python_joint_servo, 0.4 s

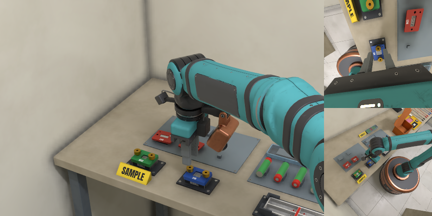R joints -7 -6 112 -1 71 139, 593 62 79, 4 -1 -100, 74 -67 3, 30. Camera -350 348 806, 83 -20 -51, -25 -97 -4
arm.servo_j([-0.120, -0.099, 1.957, -0.011, 1.242, 2.431])
arm.gripper.move(0.030)

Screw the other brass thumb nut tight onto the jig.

arm.servo_j([-0.131, -0.200, 1.997, -0.043, 1.135, 2.236])
